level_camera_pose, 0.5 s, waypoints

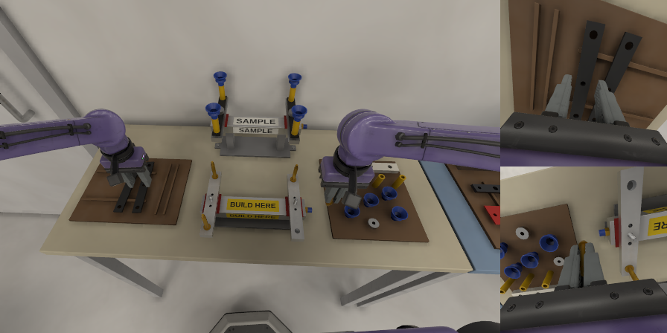R 198 493 289, 1 100 1, -100 1 4, 9. L -319 562 377, 0 100 0, -100 0 -5, 37. Base. Camera 1464, 0 79 61, 100 0 0
R550623322501600501400501504009 L420640344500600500400500495037 B500500500

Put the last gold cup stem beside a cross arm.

R529623308500600500400500503000 L420640344500600500400500496036
